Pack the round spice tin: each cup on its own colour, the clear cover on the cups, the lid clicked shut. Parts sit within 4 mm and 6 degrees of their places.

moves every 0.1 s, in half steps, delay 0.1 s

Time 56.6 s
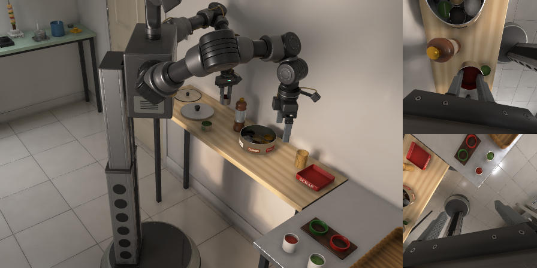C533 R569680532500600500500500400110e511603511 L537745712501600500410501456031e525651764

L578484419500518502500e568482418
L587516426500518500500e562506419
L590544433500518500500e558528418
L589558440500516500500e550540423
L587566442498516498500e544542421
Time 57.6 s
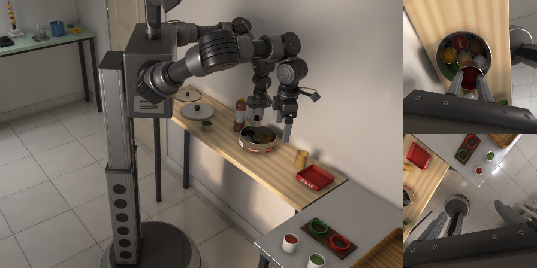C533 R569680532500600500500500400110e511603511 L578763680499600500401499484031e549664722

L550540465500512498500
L535530477500510498500
L522518487500508498500
L513512492
hold
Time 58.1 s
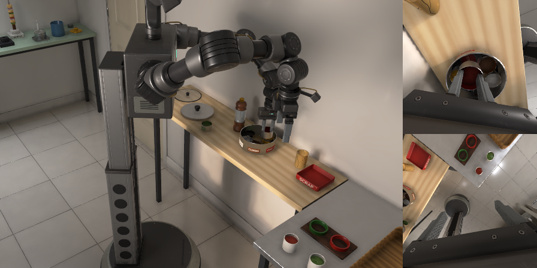C533 R569680532500600500500500400110e511603511 L588771673500600499400500493031e551669710

L502502500
hold
hold
L502528498
L503558496
L501576496502500500500
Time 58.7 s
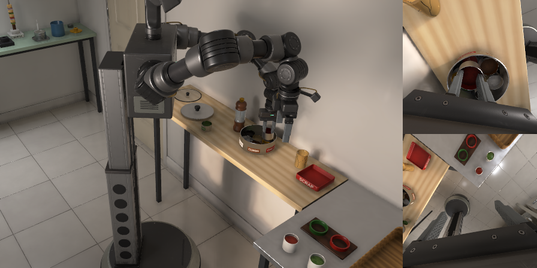C533 R569680532500600500500500400110e511603511 L589774672500600499400500493031e551674707

L501568496
L500552500
L500538500
L498524502
L500514500
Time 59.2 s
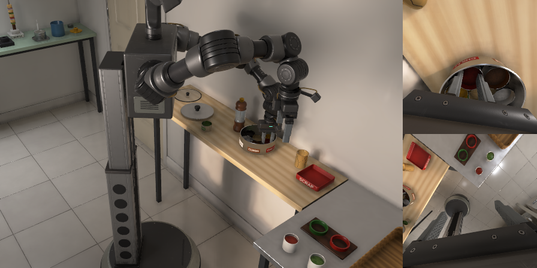C533 R569680532500600500500500400110e511603511 L589788672500600500400500493031e550683702

L500508500
hold
hold
L500502500500500500490
L500502500500500500490
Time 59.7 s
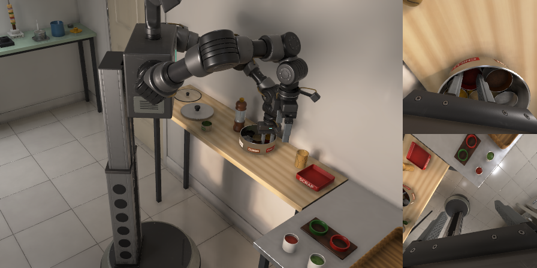C533 R569680532500600500500500400110e511603511 L589789672500600500400500493031e549684702

L500502500500500500490
L500502500500500500490
hold
hold
L500476500e505474507
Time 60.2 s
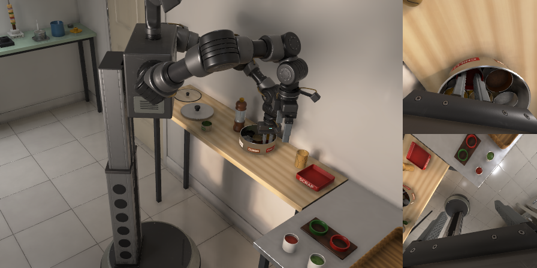C533 R569680532500600500500500400110e511603511 L589790672500600500400500493018e549684702

L500432500
L483404508
L447416525
L417440540
L402462550e485464597
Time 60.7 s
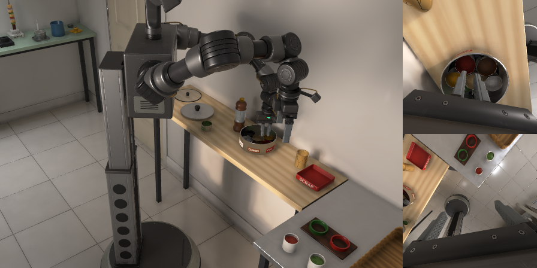C533 R569680532500600500500500400110e511603511 L581773675501600500400501493018e550670717

L398476552e480474590
L396482552e477482582
L396488554
L397492556
L399498560
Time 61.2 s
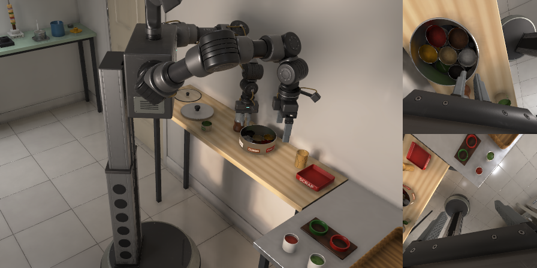C533 R569680532500600500500500400110e511603511 L556768688501600500400501493018e543666737

L399504562
L404512563e461510568
L408522565
L410534565
L414542564
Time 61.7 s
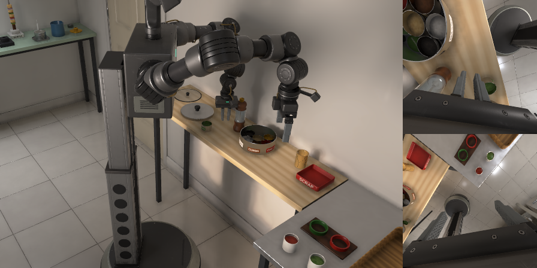C533 R569680532500600500500500400110e511603511 L532772703500600500400500493018e532670755

L421544561e431552570
L431540556
L442534546
L458524534
L471516522
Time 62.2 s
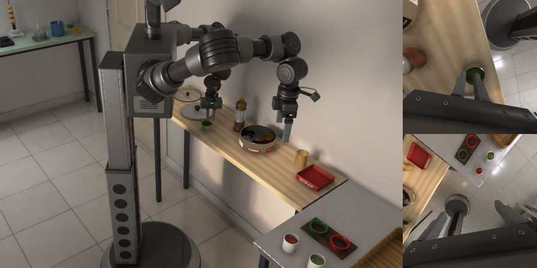C533 R569680533500600500500500400110e511603511 L515781715500600500400500493018e517679768

L483510512
L491506507
hold
hold
hold
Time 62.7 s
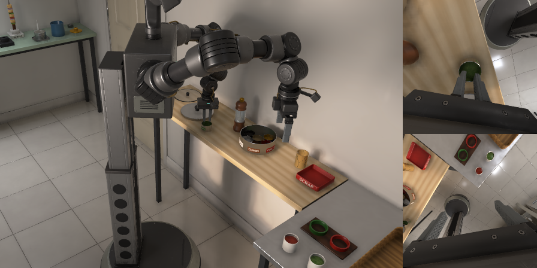C533 R569680533500600500500500400110e511603511 L513783717500600500400500493018e515680770

hold
L500522500
L500544500
L498544500
L500526500500500500516
L500512500
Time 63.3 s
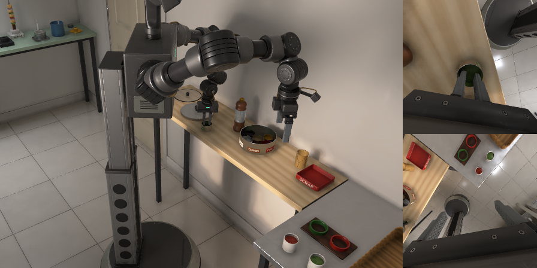C533 R569680532500600500500500400110e511603511 L513789717500600500400500493018e514685769

hold
hold
hold
L500502500
hold
hold
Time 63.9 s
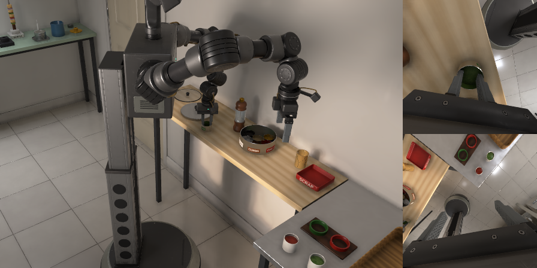C533 R569680532500600500500500400110e511603511 L513790717500600500400500493031e514685769

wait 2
L500456500
L503412496
L528398480e535432491
L553418461500502500500e560438464
L576438447500504500500
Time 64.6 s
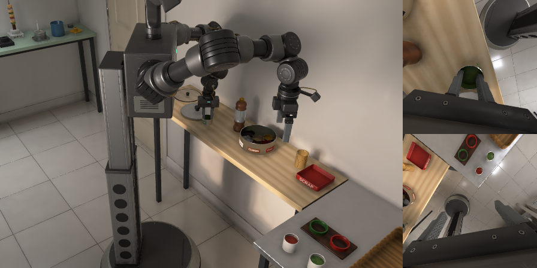C533 R569680533500600500500500400110e511603511 L516776715500600500400500493031e520674767

L587452442
L593462443502504502500
L596470447
L599484454500504500500
L602496462e537484449
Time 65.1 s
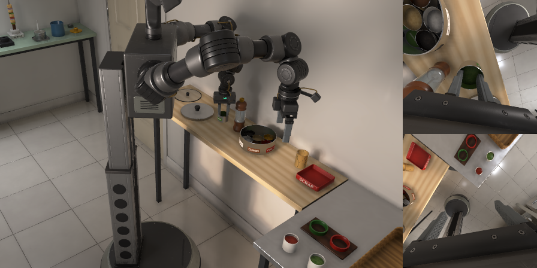C533 R569680532500600500500500400110e511603511 L538766702499600500400499496031e534667753

L607504469500504498500
L610508477500504498500
L613510485
L612512493500504500500
L599512499
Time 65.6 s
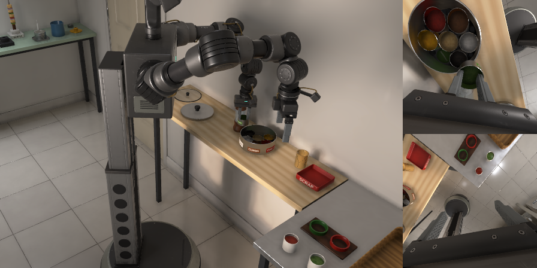C533 R569680532500600500500500400110e511603511 L565767696500600500400500499031e542666741

L583514501500504498500
L563514504
L547514504
L529510502
L518506502
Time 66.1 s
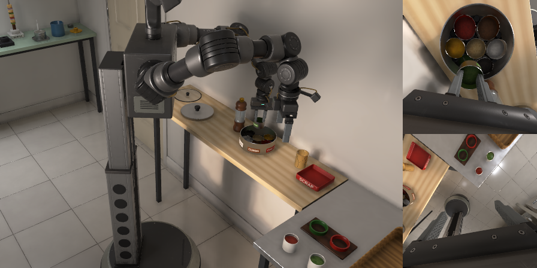C533 R569680532500600500500500400110e511603511 L583771697500600500400500502031e545669733

hold
hold
hold
hold
L500528502e503512490
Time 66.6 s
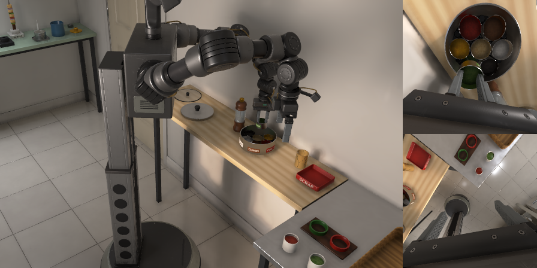C533 R569680532500600500500500400110e511603511 L584771697500600500400500502031e545669732

L501558504
L500574502
L502568502500502500500
L500552502
L498538500
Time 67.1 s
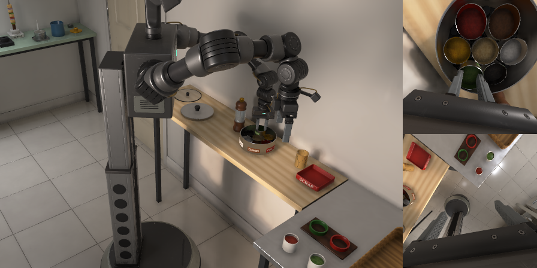C533 R569680532500600500500500400110e511603511 L584786698500600500400500502031e546679727

L498524500
L500514500
L500508500
hold
L500502500
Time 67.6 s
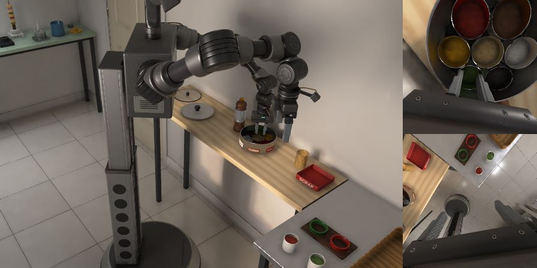C533 R569680532500600500500500400110e511603511 L584789698500600500400500502031e545682726

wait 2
L500502500500500500490
L500502500500500500490
L500502500500500500490
L500502500500500500490
hold
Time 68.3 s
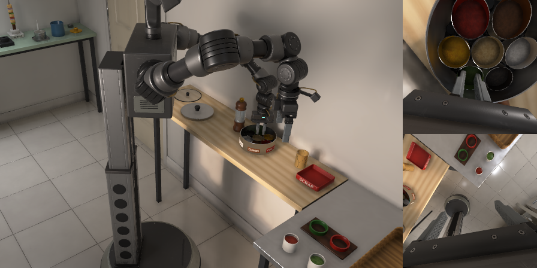C533 R569680532500600500500500400110e511603511 L584790698500600500400500502021e545682726

hold
L498476500
L500430500
L492396499
L475390497e496420545
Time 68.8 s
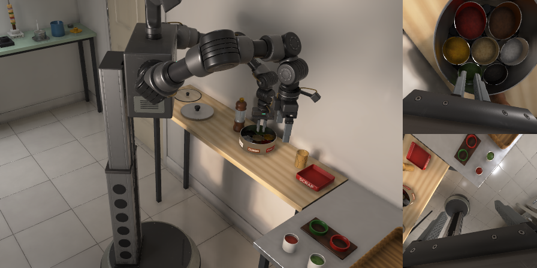C533 R569680532500600500500500400110e511603511 L584779697500600500400500502018e545674730

L443414494500500500524e490434548
L412446492
L386472491
L376488496
L376494505
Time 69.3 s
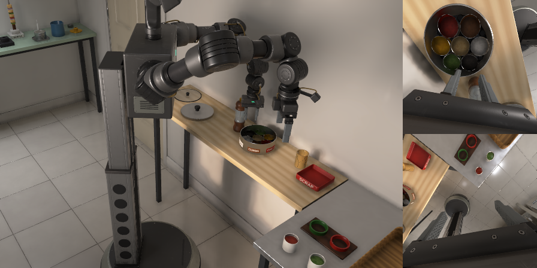C533 R569680532500600500500500400110e511603511 L563765695501600500400501502042e541665743

L375494517e472502548
L381494532e468496551
L387496547e460500560
L398504564
L408510581
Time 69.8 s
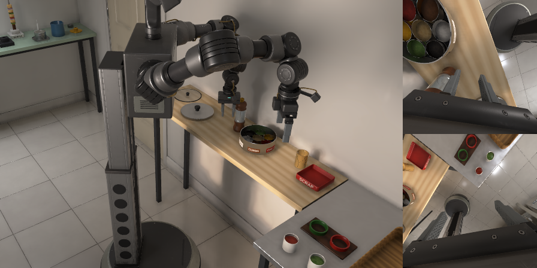C533 R569680532500600500500500400110e511603511 L534765703501600500400501502042e531666757

L420516596
L429518602
L442520607
L448520610500500502500
L454518611
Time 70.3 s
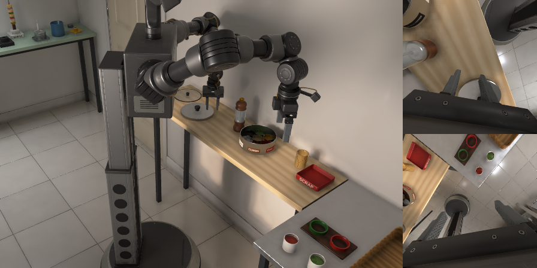C533 R569680533500600500500500400110e511603511 L517769728500600500400500502042e504668779

L457520615
L461520614
L463520618
L465518616
L463518616
